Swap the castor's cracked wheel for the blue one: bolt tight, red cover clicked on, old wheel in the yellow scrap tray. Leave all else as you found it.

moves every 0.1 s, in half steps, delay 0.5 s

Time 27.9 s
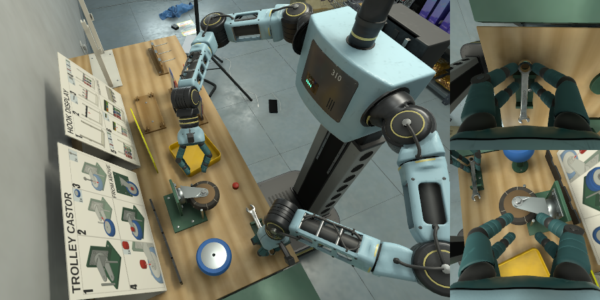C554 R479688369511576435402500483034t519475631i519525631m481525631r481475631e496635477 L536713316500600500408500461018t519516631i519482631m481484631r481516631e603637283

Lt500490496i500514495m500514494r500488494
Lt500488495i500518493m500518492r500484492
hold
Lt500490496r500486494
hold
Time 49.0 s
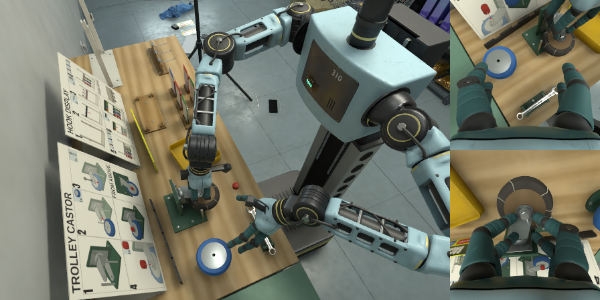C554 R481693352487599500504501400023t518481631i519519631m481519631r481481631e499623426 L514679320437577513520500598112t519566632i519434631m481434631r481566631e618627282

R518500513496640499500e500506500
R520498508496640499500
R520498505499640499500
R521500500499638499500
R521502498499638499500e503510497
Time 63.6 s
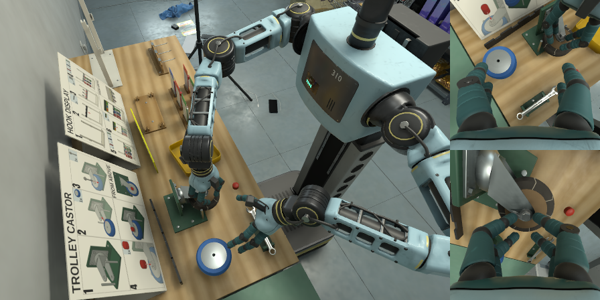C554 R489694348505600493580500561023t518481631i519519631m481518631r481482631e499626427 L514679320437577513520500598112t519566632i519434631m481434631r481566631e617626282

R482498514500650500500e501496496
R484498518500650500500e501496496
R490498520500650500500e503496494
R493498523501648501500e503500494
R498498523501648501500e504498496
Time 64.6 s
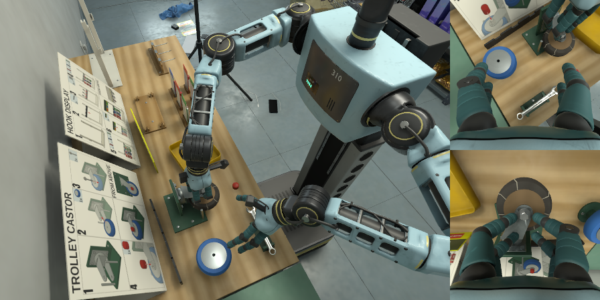C554 R481693351492600499519501402023t518481631i519519631m481518631r481481631e499623426 L514679320437577513520500598112t519566632i519434631m481434631r481566631e617626282

R520498513500650500500e501506496
R522498509500650500500e501508499
R524500503500648500500e501508499
R523500499500648500500e501510499
R521502495500648500500e501510499
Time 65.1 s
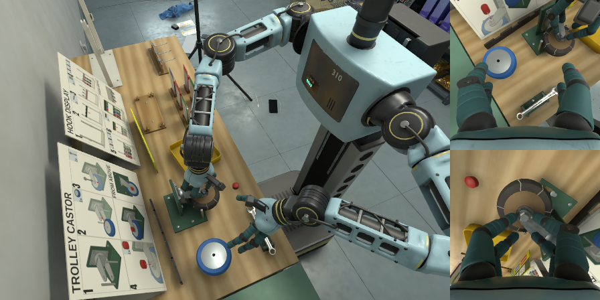C554 R484693356496600507415500447023t518481631i519519631m481518631r481481631e499624426 L514679320437577513520500598112t519566632i519434631m481434631r481566631e617626282

R519502491500646500500e501510499
R515502489500628500500e501508499
R511502491500602500500t500505500i500495500m500495500r500505500e500502500
R507500495500564500500e500500500
R503498500500532500500t500505500i500495500r500505500e500500500
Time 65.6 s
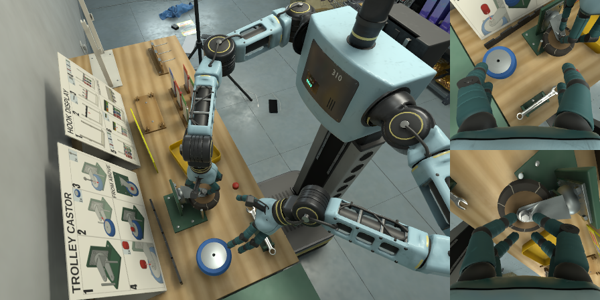C554 R488693356504600508409500541023t518481631i519519631m481518631r481481631e499625426 L514679320437577513520500598112t519566632i519434631m481434631r481566631e617625282

R501498501t500505500i500501500m500495500r500505500
Rt500501499i500497499m500498499r500502499
Rt500503498i500492497m500494497r500506497
R500500503500494500500t500503498i500490496m500494497r500506497
R499500507500472500500t500504499r500506498
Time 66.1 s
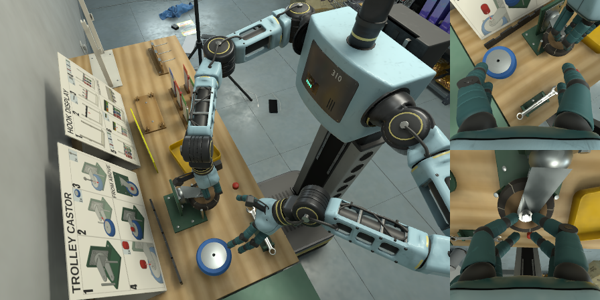C554 R490694354508600503465500594015t518485631i519517631m481514631r481486631e499626427 L514679320437577513520500598112t519566632i519434631m481434631r481566631e617626282

R498500509500444500500i500492498m500496499
R493500513500408500500t500505499i500491498m500496499r500504499
R489500515500378500500t500506498i500490497m500495498r500505498
R484502515499360499500t500507498i500488496m500494498r500507497e501492496
R481502512499352499500i500487495m500493497
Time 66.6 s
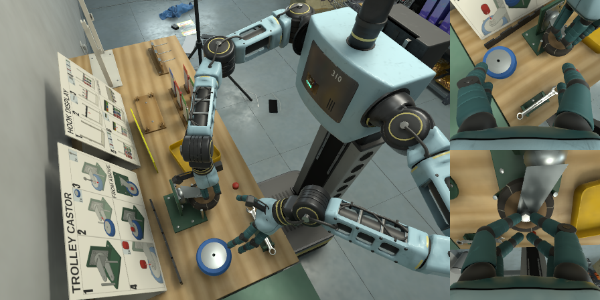C554 R490694354508600503464500593010t518488630i519514630m481508629r481492629e499626426 L514679320437577513520500598112t519566632i519434631m481434631r481566631e617626282

R478502507500350500500r500507497
R479502502500350500500t500507497
R479502497500350500500e503496494
R480502492500350500500e501492496
R484502488500350500500
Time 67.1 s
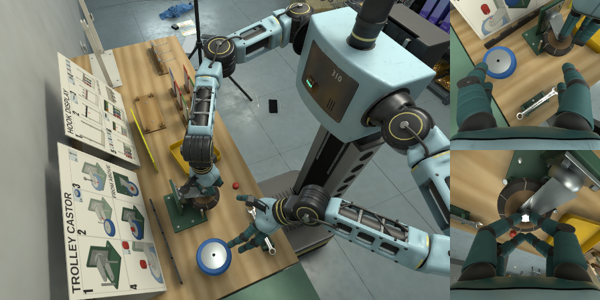C554 R488694356504600508410500543009t518488630i519513631m481506628r481494629e499625426 L514679320437577513520500598112t519566632i519434631m481434631r481566631e617626282

R488502484500350500500
R491502481500350500500
R495502479500350500500e503500497
R500502479499350501500e500498500
R505502480499350501500e500500497
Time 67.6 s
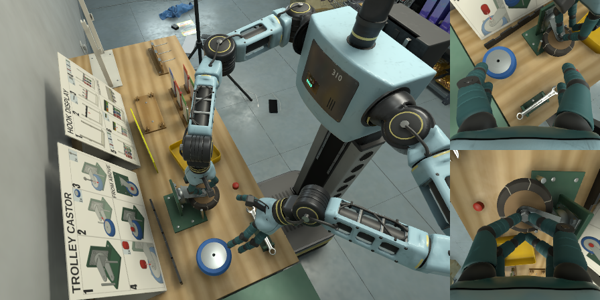C554 R483694355494600506427500432009t518488630i519512630m481506628r481494629e499624426 L514679320437577513520500598112t519566632i519434631m481434631r481566631e617626282

R510502480499350501500e500504500
R513502482500350500500e501506499
R518502486499350499500e500508500
R521502489499348499500e501508499
R522502493497350500500e500508500
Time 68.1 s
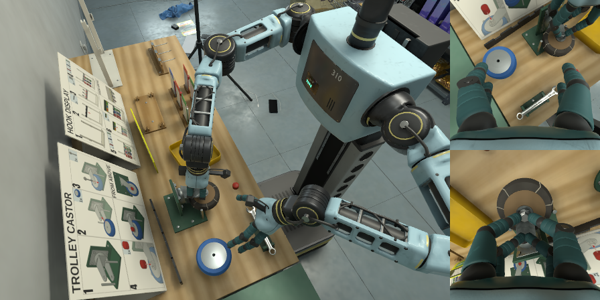C554 R481694351492600499516500401008t519487630i519512630m481506628r481494629e499624426 L514679320437577513520500598112t519566632i519434631m481434631r481566631e617626282

R524502498497350500500e501510499
R524502503497350500500e500508500
R523500507499354499500e501506499
R519500509499372499500e501504499
R513500509499396499500
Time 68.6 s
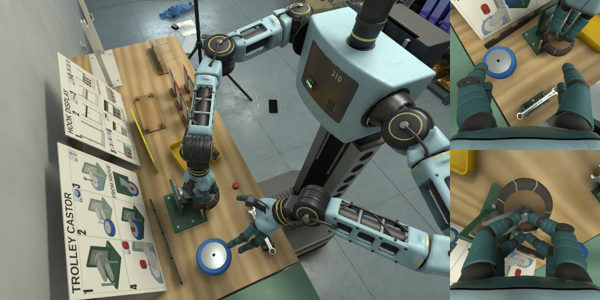C554 R484694348498600493595500469008t519488630i519512630m481506628r481494629e499625426 L514679320437577513520500598112t519566632i519434631m481434631r481566631e617626282

R509500508499434499500
hold
hold
hold
hold
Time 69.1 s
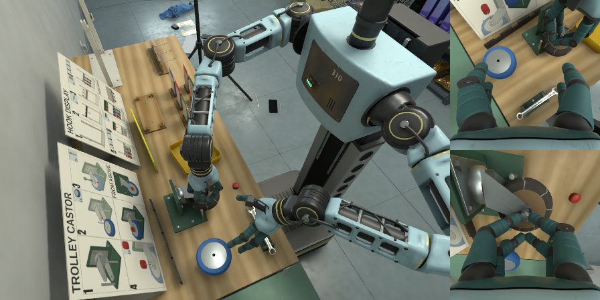C554 R489694349506600494571500570008t519488630i519513630m481506628r481494629e499625426 L514679320437577513520500598112t519566632i519434631m481434631r481566631e617626282

Rt500506498i500491497m500495498r500505498
Rt500502499i500497499m500498499r500502499
Rt500499500i500501500m500501500r500499500
Rt500497500i500503500m500503500r500497500
Rt500495500i500505500m500505500r500495500
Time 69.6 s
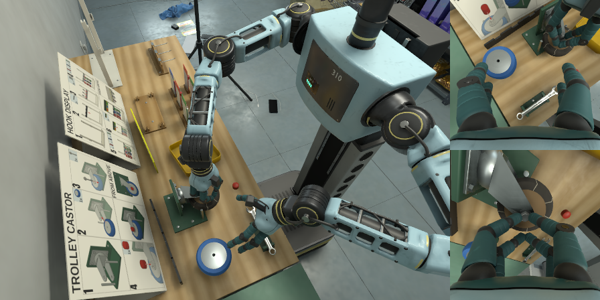C554 R489694349507600495560500580011t519487630i519514631m481507629r481493629e499626426 L514679320437577513520500598112t519566632i519434631m481434631r481566631e617626282

Ri500504500
Rt500498500
Ri500501500m500503500r500496500
R501498501499504501500t500499500m500505501r500495501
R499498499499526501500t500498501m500506502r500494502
R496498496500556500500r500495502
R490496496500594500500i500501500
R486496495500622500500m500502501e500494494
R481496497501640501500e501490499
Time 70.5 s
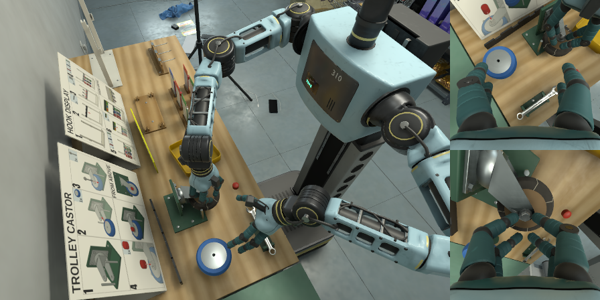C554 R490694349507600495561500579019t519483630i519518631m481513629r481487629e499626427 L514679320437577513520500598112t519566632i519434631m481434631r481566631e617626282

R479496500500648500500r500499500e501490493
R480496504500650500500m500501500e501494496
R481498509500650500500e501494496
R482500514500650500500e501496496
R484498518500650500500e501494496
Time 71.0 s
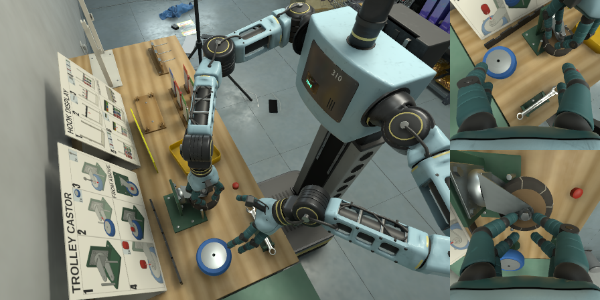C554 R486693347501600492599500515022t519481631i519519631m481518631r481482631e499625427 L514679320437577513520500598112t519566632i519434631m481434631r481566631e617626282

R488498519500650500500
R493498523500650500500
R497500524501650501500
R501500525501650501500e504500493
R508498524500650500500e503498494
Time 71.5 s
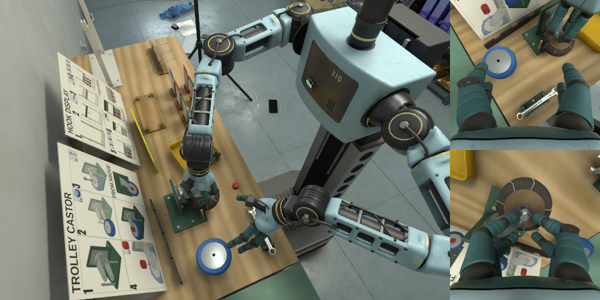C554 R482693349494600495567500425022t519481631i519519631m481519631r481481631e499623426 L514679320437577513520500598112t519566632i519434631m481434631r481566631e617626282

R512498522499650501500e501498496
R516498521500650500500e501502496
R518500516500650500500e501504499
R522498512500650500500
R523498507500650500500
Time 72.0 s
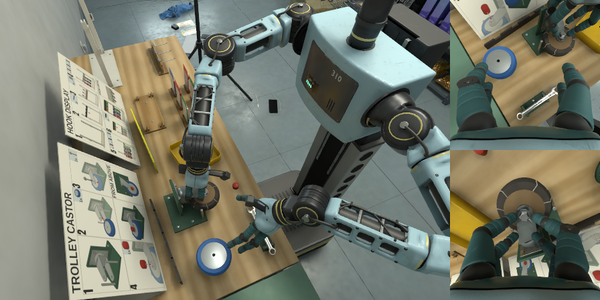C554 R482693353492600504464500407022t519481631i519519631m481519631r481481631e499623426 L514679320437577513520500598112t519566632i519434631m481434631r481566631e617626282

R523498502501648501500
R523500499501648501500e503506497
R522502493500650500500e501504499
R519502491500646500500e501506499
R514502491500628500500e501508499
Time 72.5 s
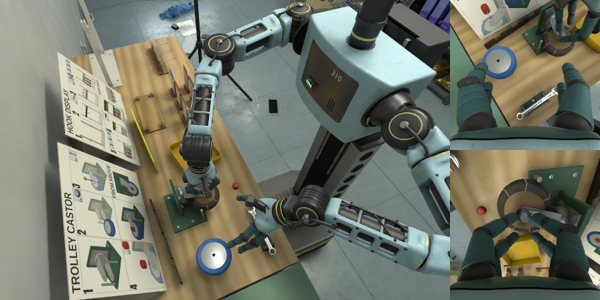C554 R486693356500600508400500500022t519481631i519519631m481519631r481481631e499624426 L514679320437577513520500598112t519566632i519434631m481434631r481566631e617626282

R510502492500602500500t500505500i500496500m500495500r500505500e501508499
R505502494500564500500e503504497
R504500498500532500500t500505500i500496500r500505500
Ri500499500m500495500r500505500
Rt500501500i500499500m500499500r500501500
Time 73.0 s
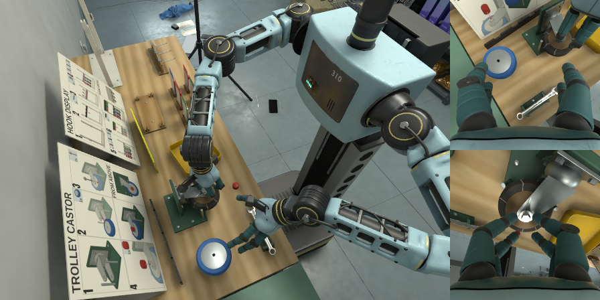C554 R490694354507600505449500586022t519481631i519519631m481519631r481481631e499625426 L514679320437577513520500598112t519566632i519434631m481434631r481566631e617626282

Rt500504498i500493498m500495498r500505498
R500500503500496500500t500505498i500491497m500494497r500506497
R499500507500474500500t500506498i500490497m500493497r500507497
R496500510499444499500i500492497
R493500513499406499500t500505498i500492497m500496499r500504499
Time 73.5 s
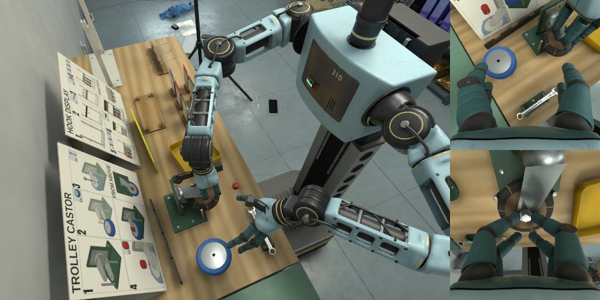C554 R490694353508600503467500595015t519486631i519517631m481513631r481487631e499626426 L514679320437577513520500598112t519566632i519434631m481434631r481566631e617625282

R488500516499376499500t500506498i500490497m500496499r500504499e501498496
R484502515500358500500t500507498i500489496m500495498r500505498e503492494
R481502512500350500500t500507497i500488495m500494497r500506497e503492494
R478502507500348500500e503494494
R476502502500348500500e501496499
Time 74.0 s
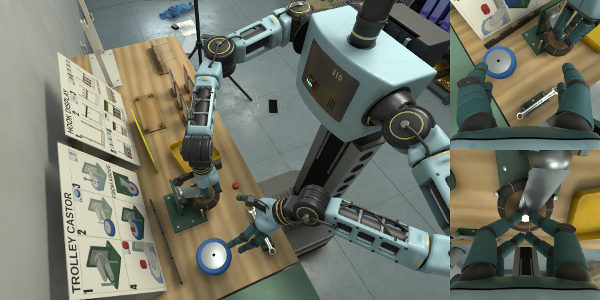C554 R490694354507600505444500583010t519488630i519514630m481507628r481493628e499626426 L514679320437577513520500598112t519566632i519434631m481434631r481566631e617625282

R479502497500350500500e503494494
R480502492500350500500
R482502487500348500500
R485502484500348500500
R489502482499348501500e499500499
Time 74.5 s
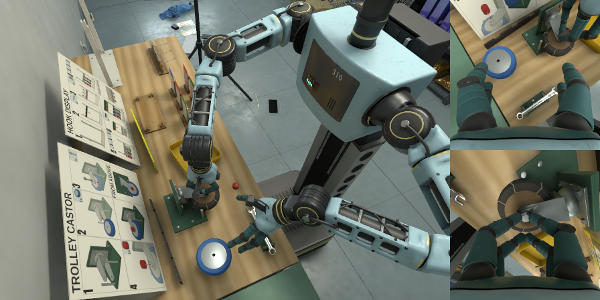C554 R486694357500600509400500492009t519488630i519513630m481506628r481494628e499624426 L514679320437577513520500598112t519566632i519434631m481434631r481566631e617626282

R495502479499350501500e500498500
R499502477499350501500e500498500
R503502479500348500500e501502499
R509502478500348500500t499509498i500490497e501506501
R512502481499348499500e501504499
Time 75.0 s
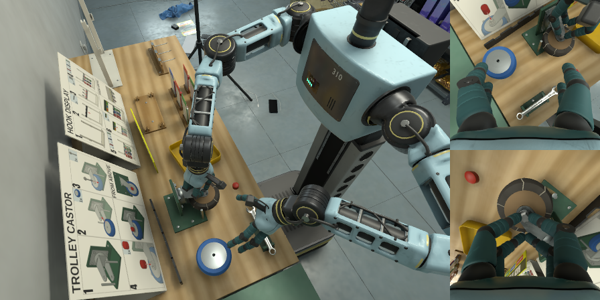C554 R482694354492600504462501408009t519488630i519512630m481506628r481494628e499624426 L514679320437577513520500598112t519566632i519434631m481434631r481566631e617625282

R516502485497348500500
R519504488497348500500
R522504493497350500500
R524504498497350500500
R526504502499350499500e501508499
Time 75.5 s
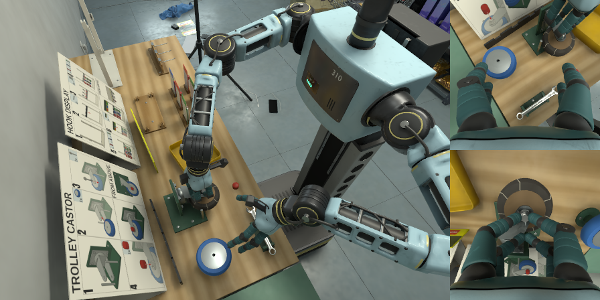C554 R483693349494600495573500431008t519488631i519513630m481506628r481494628e499624426 L514679320437577513520500598112t519566632i519434631m481434631r481566631e617626282

R524504506499352499500e503506497
R519504509497370500500e500502500
R516504509497396500500
R510504507499434499500
R507504504500466500500
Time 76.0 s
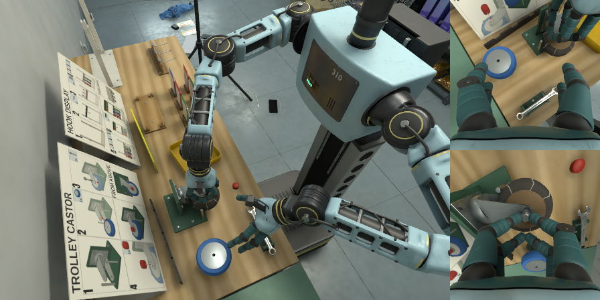C554 R487693348503600493595500533008t518489631i519513631m481506628r481494628e499625426 L514679320437577513520500598112t519566632i519434631m481434631r481566631e617626282

hold
hold
hold
R504494501
R504484501
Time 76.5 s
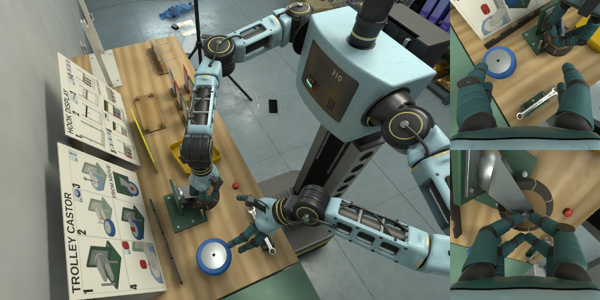C554 R489693349506600495562500579008t518489631i519514631m481506628r481494628e499625426 L514679320437577513520500598112t519566632i519434631m481434631r481566631e617626282

R504470501
R503456503t500507497i500487495
R502444504
R500436503
R499426504
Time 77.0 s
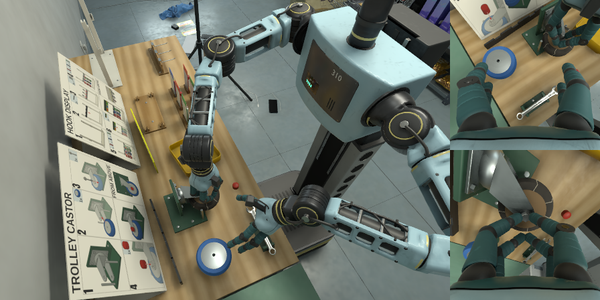C554 R489693349506600495560500580008t518489631i519514631m481506628r481494628e499625426 L513679320437577513520500598112t519566632i519434631m481434631r481566631e617626282

R492420509499504499500e496460507 L500500506e499502499
R473430530500518500500 L494504519500494497500e482524499
R448450550500532500500 L487508537500486497500e460544502
R429470568501542499500 L476512562500474494500e428576507
R421480574500546497500 L465516579501464493500e399594519
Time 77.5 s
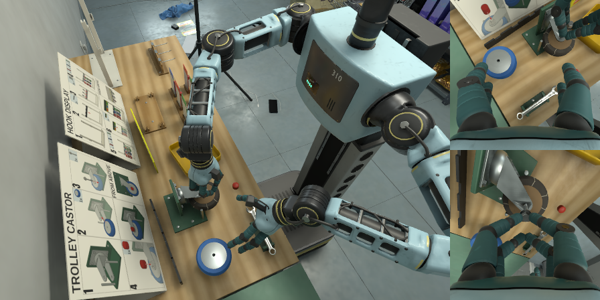C554 R489680349506600495560500580008t518489631i519514631m481506628r481494628e498620428 L514679320437577513520500598112t519566632i519434631m481434631r481566631e617626282

R418484574500548500500 L459518592500458492500e374606534
R423486573500546500500 L458518597500456492500e362602553
R433488564501540501500i499488495 L460518599500454492500e357594570
R448490550500530500500 L460518599500454492500e361580587
R469494531500518500500 L459522598500456492500e370566598
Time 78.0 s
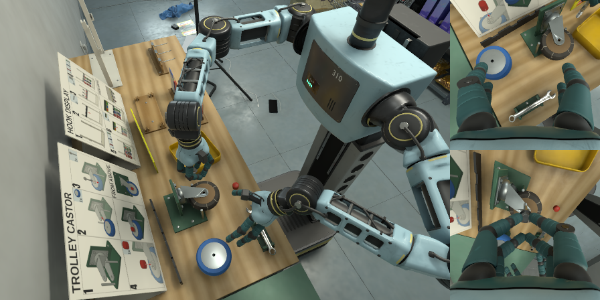C554 R479671358506600493576500565008t518489631i519514631m481506628r481494628e494615437 L510681328438579506508499600112t519566632i519434631m481434631r481566631e608636283

L456528590501460493500e387552603
Ri499488495 L452546562500470494500e424542585
Ri499488495 L449562529500482497500e465544568
R504498501501500501500i499488495 L453568503e495542550
Ri499488495 L460564490e510540536
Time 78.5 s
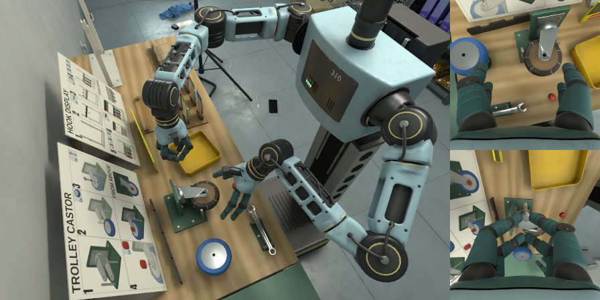C554 R465669371504600492591500542008t518489631i519514631m481506628r481494628e492613446 L500686349446583485473499596112t519566632i519434631m481434631r481566631e579655297

Ri498488495 L467550486e510526525
Ri498488495 L474538487499500501500e506514514
Ri498488495 L484522491
Ri498488495
Ri498488495
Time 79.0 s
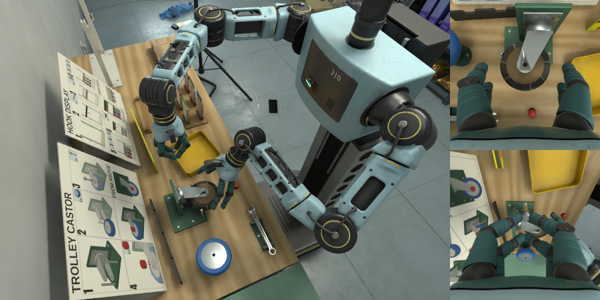C554 R465669371503600492591500541008t518489631i519514631m481506628r481494628e492613446 L490697354450584479462500592112t519566632i519434631m481434631r481566631e570664311

Ri498488495 L501500499
Ri498488495
Ri498488495
Ri498488495
Ri498488495
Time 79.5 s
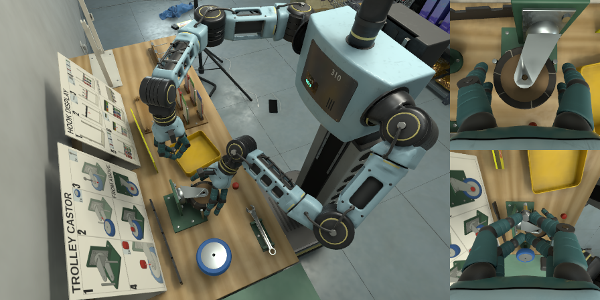C554 R465669371503600492591500541008t518489631i519514631m481506628r481494628e492613446 L487702353450584479462501592112t519566632i519434631m481434631r481566631e571666313

Ri498488495
Ri498488495 L503500500
Ri498488495
Ri498488495
Ri498488495
Ri498488495
Rt501507497i498488495
Ri498488495 Lt500488500i500511500m500512500r500488500
Ri498488495
Ri498488495 Li500511500m500511500r500489500
Ri498488495 Lt500492499i500510499m500510499r500490499
Ri498488495 L501498499t500498500i500505501m500505501r500495501
Ri498488495 Lt500489502i500518503m500518503r500482503
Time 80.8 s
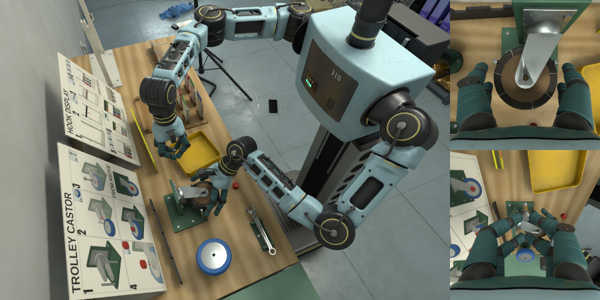C554 R465669371503600492591500541008t519489631i519514631m481506628r481494628e492613446 L487703352450584479462501592112t519565632i519435631m481434631r481566631e571666313

Ri498488495 Lt500480502i500532501m500532501r500468501
Ri498488495 Lt500478502i500534500m500534500r500466500
Ri498488495 L509500502m500533499
Ri498488495 L522500509r500467499
Ri498488495 L533500514t499479501e522520506
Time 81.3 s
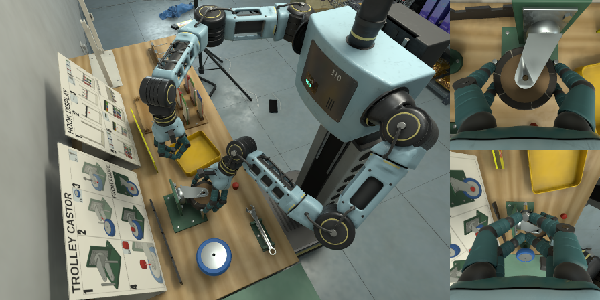C554 R465669371503600492591500541008t519489631i519514631m481506628r481494628e492613446 L487703352450584479462501592091t519554631i519447632m481447632r481553632e571666313

Ri498488495 L543500518e527526512
Ri498488495 L553500522
Ri498488495 L564500528e539530514
Ri498488495 L572500534e543532518
Ri498488495 L575496542500502500500e548538528
